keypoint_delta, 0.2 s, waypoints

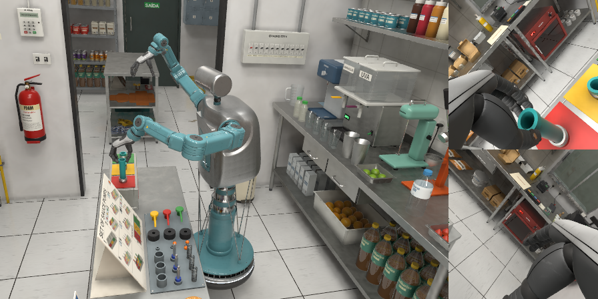R -430 553 2129, 0 100 0, -94 0 -34, 96, tips 15 -12 123, 21 106 124, 4 106 125. L -418 809 1545, 0 100 2, 100 0 7, 28, tips 15 -24 124, 24 -67 125, 6 -67 125. Base. Camera 1039, 3 42 91, 100 -8 0

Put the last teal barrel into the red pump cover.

R500500500 L499529501488500497517500499t502480494i498511497m500509497 B500500500
